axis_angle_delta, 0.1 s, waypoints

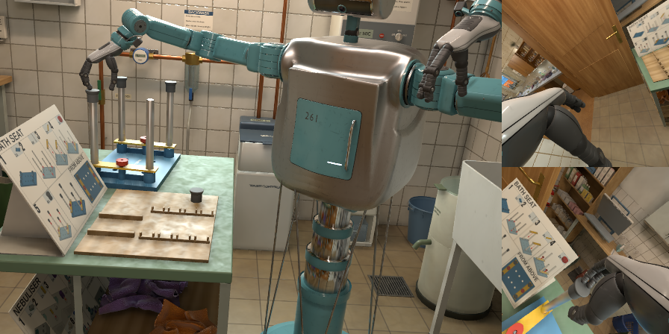R 374 -658 315, 1 0 -100, 82 -57 1, 48, tips 15 15 124, 21 78 125, 4 78 125. L 354 361 474, 1 0 -100, -97 26 -1, 96, tips 15 12 123, 21 -106 124, 4 -106 125. Base. Camera 1266 641 610, -75 -58 -33, -63 77 8

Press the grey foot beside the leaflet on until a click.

right position: 0.0 0.0 -1.1; rotation: 0.48 0.87 -0.04 0.6; gripper: 4.9; thumb: 0.0 0.0 0.0; index: 0.0 0.1 0.0; middle: 0.0 0.1 0.0
left position: 0.0 0.0 0.0; rotation: 0.67 0.74 0.07 0.6
base: 0.0 0.0 0.0
